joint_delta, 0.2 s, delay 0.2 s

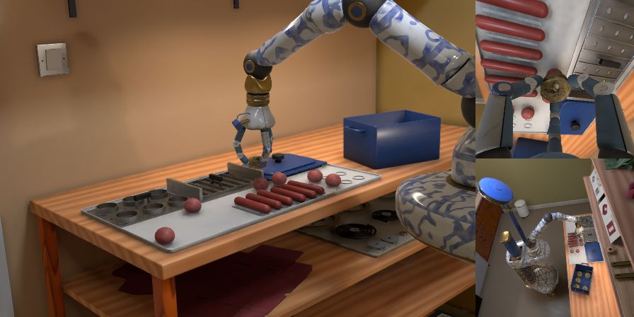R joints -31 45 -21 79 14 54 27, 606 161 98, 9 -3 -100, 94 -32 9, 47, tips 0 -30 146, 27 16 147, -28 16 147. Torso joints 581. Base. Camera -556 1259 505, 73 -64 -25, -67 -74 -4

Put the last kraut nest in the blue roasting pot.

R583440494568489485402485t500503499i497497499m504498499 B500500500
